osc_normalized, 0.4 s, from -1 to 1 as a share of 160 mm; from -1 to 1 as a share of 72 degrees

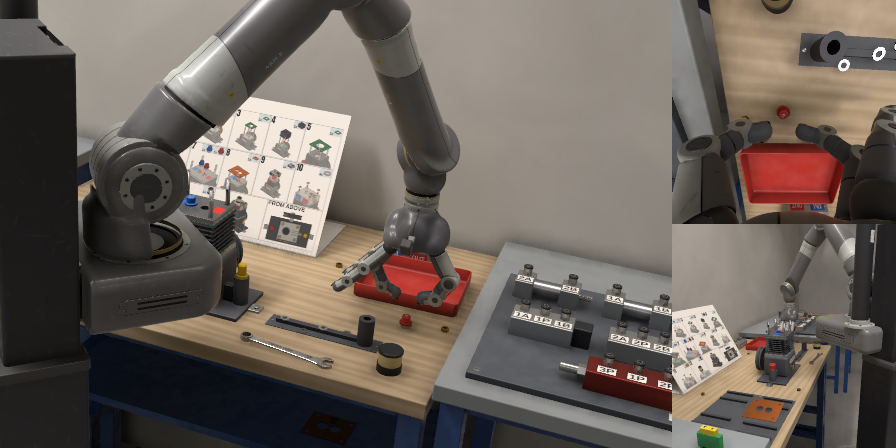R 563 31 836, 0 0 -100, -67 75 0, 28, tips 0 -27 158, 30 122 159, 0 25 160, -30 122 159. Base. Camera -321 -1184 1596, 47 79 -39, 88 -48 9

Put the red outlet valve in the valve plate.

[-0.003, -0.004, -0.223, 0.006, -0.003, 0.000, 0.63, 0.000, 0.000, 0.000, 0.000, 0.000, 0.000, 0.000, 0.000, 0.000, 0.000, 0.000, 0.000, 0.000, 0.000, 0.000]
